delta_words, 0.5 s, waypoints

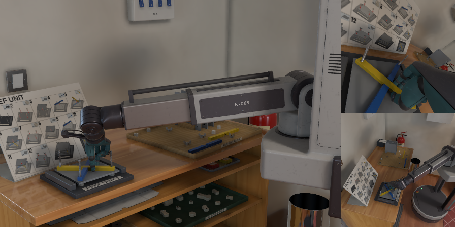R -265 574 1494, -2 100 5, -1 -5 100, 14, tips 15 32 122, 23 61 123, 6 61 123, -7 28 69, -17 29 61. Base. Camera 627, 0 25 97, 100 1 0

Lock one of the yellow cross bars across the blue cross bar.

R right 0 open 13t500493500i500508500m500508500r499501504l500501503 B500500500
